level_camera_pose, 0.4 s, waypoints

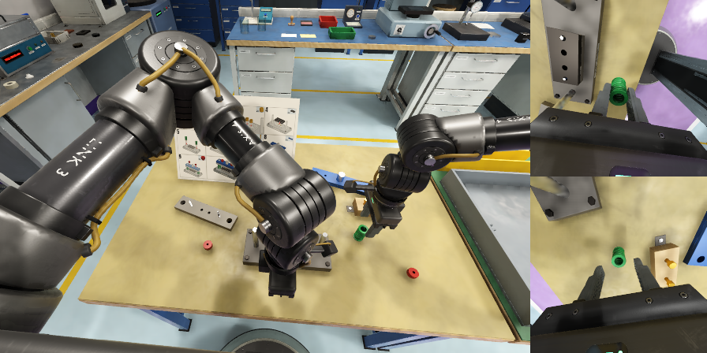R 282 546 306, 0 100 0, 7 0 100, 53. L 33 527 157, 0 100 0, -8 0 -100, 28. Base. Camera 631, 0 75 66, 100 0 0
R570637326500600500507500600053 L508632289500600500492500400028 B500500500

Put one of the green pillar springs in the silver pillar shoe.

R570637327500600500507500600053 L494614317500600500492500400000
